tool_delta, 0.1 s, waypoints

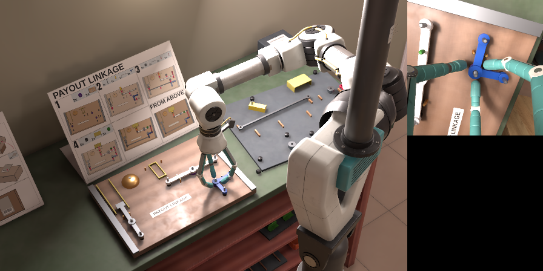R -23 1352 1205, 4 100 1, 29 -1 -96, 29, tips 0 -21 200, 18 10 200, -18 11 200. Base. Camera 1395, -3 70 72, 100 4 0

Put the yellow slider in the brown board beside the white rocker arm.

R500500495500500500499t500500500i500500500m500500500 B500499500
